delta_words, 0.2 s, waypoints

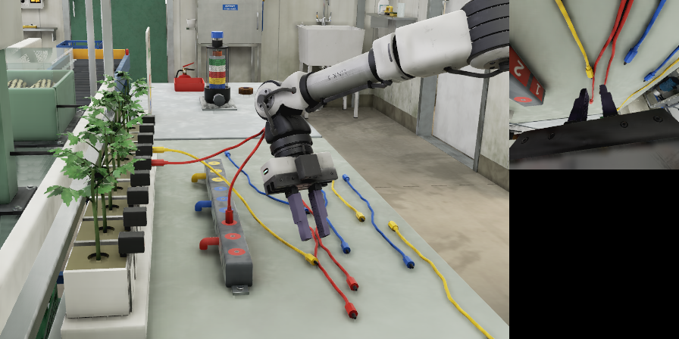R 100 376 920, 25 82 -51, 90 0 43, 22. Base. Camera 432, 0 29 96, 100 -2 0

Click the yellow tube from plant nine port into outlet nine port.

R left 3 down 12 away 4 cw 2 B500500500
